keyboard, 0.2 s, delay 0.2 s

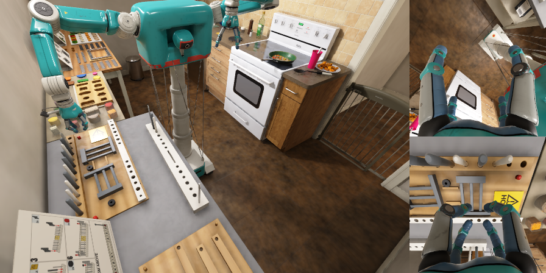R -565 583 659, -1 100 0, 23 0 97, 33, tips 0 -23 123, 24 0 123, 0 23 123, -23 0 123. L 131 318 1046, 0 100 0, -84 0 -54, 126, tips 0 73 123, 73 0 123, 0 -73 123, -73 0 123. Base. Camera 764, 2 69 72, 100 -3 0

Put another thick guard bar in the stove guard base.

R> a23 f10 s12 x1
